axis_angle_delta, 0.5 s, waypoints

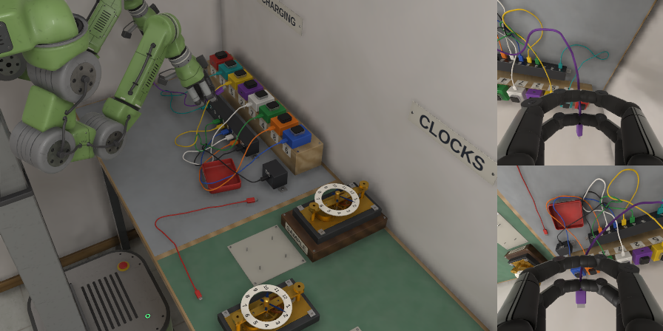R 456 -93 1070, 40 -14 -91, 34 94 1, 0, tips 18 -4 131, 18 5 132, -18 7 129, -18 -7 129. L 464 258 1071, 41 8 -91, -18 98 0, 0, tips 19 4 131, 18 -4 131, -18 -7 130, -18 7 130. Base. Camera -60 -1238 1966, 36 64 -68, 87 -49 -1

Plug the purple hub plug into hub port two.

right position: -0.1 0.0 0.0; thumb: 0.0 2.3 -2.2; index: 0.0 -3.5 -3.5; middle: 0.0 -3.1 -2.8; ring: 0.0 3.1 -2.8
left position: 0.0 0.0 0.0; thumb: 0.0 -2.4 -2.2; index: 0.0 3.5 -3.6; middle: 0.0 3.2 -3.0; ring: 0.0 -3.1 -3.0
base: 0.7 0.7 0.0
